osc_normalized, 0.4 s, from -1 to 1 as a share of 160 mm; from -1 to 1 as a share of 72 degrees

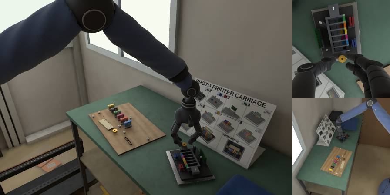R -53 -1083 83, -1 1 -100, 49 87 0, 26, tips 0 -25 177, 15 23 178, -15 24 178. Base. Camera -691 -567 736, 79 -39 -47, -45 -89 -1

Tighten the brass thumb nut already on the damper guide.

[0.009, 0.005, -0.027, 0.001, -0.005, 0.625, 0.65, 0.000, 0.000, 0.000, 0.000, 0.000, 0.000, 0.000, 0.000, 0.000, 0.000, 0.000, 0.000]
